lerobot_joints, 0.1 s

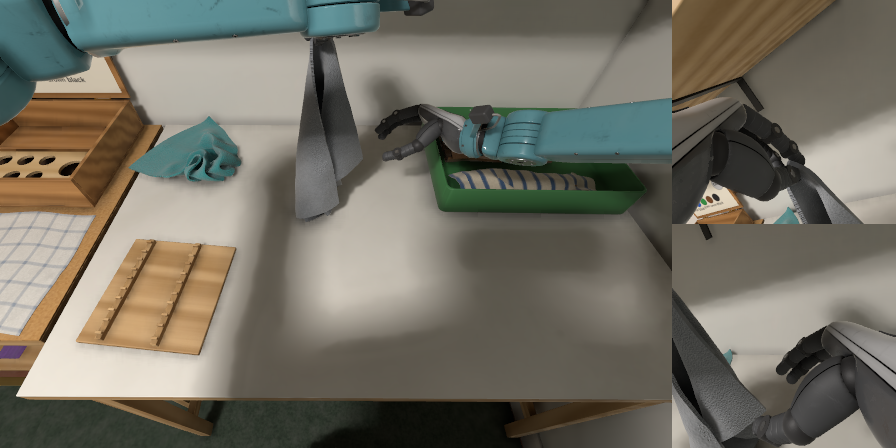R joints 106 33 -131 75 52 21 115, 649 -92 150, -5 87 -50, 99 9 6, 51, tips 15 14 124, 21 80 125, 4 80 126. L joints 112 10 -93 88 34 -92 102, 657 27 330, 54 2 -84, -78 -36 -50, 0, tips 15 -42 123, 26 -52 125, 4 -54 124. Torso joints 253. Base. Head 0 52. Camera 166 1 520, 62 0 -78, 0 -100 0
{"right_j1.pos": 105.9, "right_j2.pos": 33.1, "right_j3.pos": -131.1, "right_j4.pos": 74.9, "right_j5.pos": 52.0, "right_j6.pos": 21.0, "right_j7.pos": 114.9, "right_grip.pos": 53, "right_thumb_x.pos": 15.3, "right_thumb_y.pos": 14.2, "right_thumb_z.pos": 124.5, "right_index_x.pos": 21.0, "right_index_y.pos": 79.5, "right_index_z.pos": 125.3, "right_middle_x.pos": 3.8, "right_middle_y.pos": 80.1, "right_middle_z.pos": 125.5, "left_j1.pos": 112.4, "left_j2.pos": 10.1, "left_j3.pos": -92.9, "left_j4.pos": 87.7, "left_j5.pos": 34.0, "left_j6.pos": -91.5, "left_j7.pos": 102.1, "left_grip.pos": 0, "left_thumb_x.pos": 14.9, "left_thumb_y.pos": -42.2, "left_thumb_z.pos": 122.7, "left_index_x.pos": 26.0, "left_index_y.pos": -51.6, "left_index_z.pos": 124.9, "left_middle_x.pos": 3.6, "left_middle_y.pos": -53.7, "left_middle_z.pos": 124.1, "t1.pos": 252.5, "forward.pos": 0.0, "left.pos": 0.0, "turn_left.pos": 0.0, "pan.pos": 0.0, "tilt.pos": 51.6}

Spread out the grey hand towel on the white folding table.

{"right_j1.pos": 106.3, "right_j2.pos": 24.7, "right_j3.pos": -138.6, "right_j4.pos": 60.9, "right_j5.pos": 43.1, "right_j6.pos": 34.7, "right_j7.pos": 130.3, "right_grip.pos": 53, "right_thumb_x.pos": 15.2, "right_thumb_y.pos": 14.6, "right_thumb_z.pos": 124.4, "right_index_x.pos": 21.0, "right_index_y.pos": 79.3, "right_index_z.pos": 125.2, "right_middle_x.pos": 3.7, "right_middle_y.pos": 80.0, "right_middle_z.pos": 125.5, "left_j1.pos": 112.4, "left_j2.pos": 10.1, "left_j3.pos": -92.8, "left_j4.pos": 87.8, "left_j5.pos": 34.0, "left_j6.pos": -91.5, "left_j7.pos": 102.1, "left_grip.pos": 0, "left_thumb_x.pos": 18.2, "left_thumb_y.pos": -62.9, "left_thumb_z.pos": 113.2, "left_index_x.pos": 19.9, "left_index_y.pos": -37.8, "left_index_z.pos": 117.4, "left_middle_x.pos": 4.4, "left_middle_y.pos": -47.9, "left_middle_z.pos": 121.2, "t1.pos": 252.5, "forward.pos": 0.0, "left.pos": 0.0, "turn_left.pos": 0.0, "pan.pos": 0.0, "tilt.pos": 51.6}
